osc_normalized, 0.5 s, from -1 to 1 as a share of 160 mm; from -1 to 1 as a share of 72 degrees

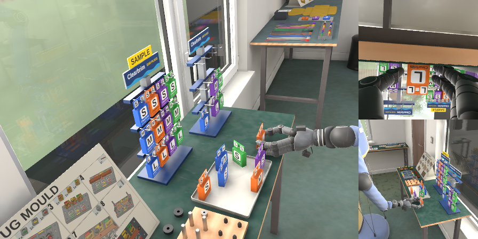R 672 -387 31, 96 21 -20, -21 98 0, 68, tips 0 -46 177, 15 45 178, -15 44 178. Base. Camera 324 494 692, 57 -65 -50, -80 -59 -13

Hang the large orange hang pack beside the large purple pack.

[-0.002, 0.000, 0.002, 0.000, 0.000, 0.000, 0.25, 0.000, 0.031, 0.000, 0.000, -0.033, 0.000, 0.000, -0.034, 0.001, 0.000, 0.000, 0.000]
